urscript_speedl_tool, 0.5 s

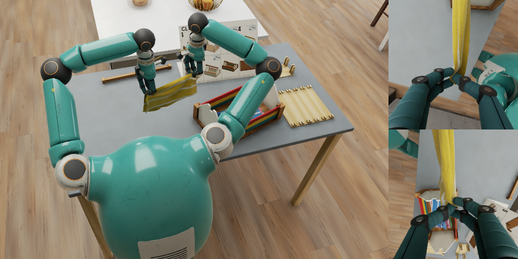R 41 904 1043, -2 100 3, -57 -3 82, 0, tips 0 -4 143, 12 8 146, -12 0 143. L -132 899 927, 0 100 2, 55 2 -83, 0, tips 0 7 143, 12 -6 145, -12 -6 145. Base. Camera 2090, 4 77 64, 100 -5 0

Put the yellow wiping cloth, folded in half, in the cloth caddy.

speedl(in_tool([0.000, 0.000, 0.000, 0.00, 0.00, 0.00]), a=5) # right
rq_move(255) # right
set_thumb([0.000, 0.000, 0.000]) # right
set_index([0.000, 0.000, 0.000]) # right
set_middle([0.000, 0.000, 0.000]) # right
speedl(in_tool([0.000, 0.000, 0.000, 0.00, 0.00, 0.00]), a=5) # left
rq_move(255) # left
set_thumb([0.000, 0.000, 0.000]) # left
set_index([0.000, 0.000, 0.000]) # left
set_middle([0.000, 0.000, 0.000]) # left
set_base([-0.018, -0.129, -0.007])
